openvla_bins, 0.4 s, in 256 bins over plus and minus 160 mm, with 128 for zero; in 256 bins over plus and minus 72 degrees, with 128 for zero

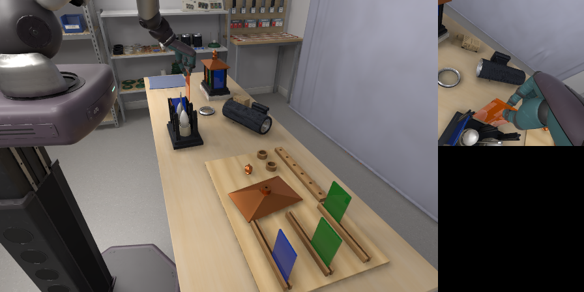R -129 -297 976, 1 82 58, 96 -16 21, 0, tips 15 40 125, 16 55 126, 6 45 64, -10 42 58, -21 41 52. Base. Camera 578, 1 -83 -56

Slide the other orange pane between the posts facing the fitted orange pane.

126 133 132 128 130 125 0 128 128 128 128 128 128 128 128 128 128 128 128 128 128 128 128 128 128
